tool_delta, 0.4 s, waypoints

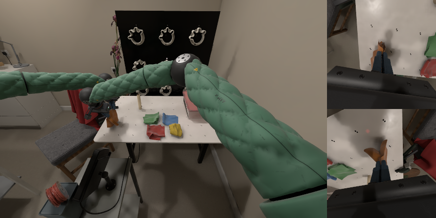R -371 504 603, 3 93 37, -100 0 9, 2. L -362 509 695, 1 100 -4, 100 -1 -9, 4. Base. Head 2 36. Camera 636, 0 60 80, 100 -1 0

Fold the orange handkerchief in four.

R500500500500500500498 L500500500500500500501 B500501500 E496495
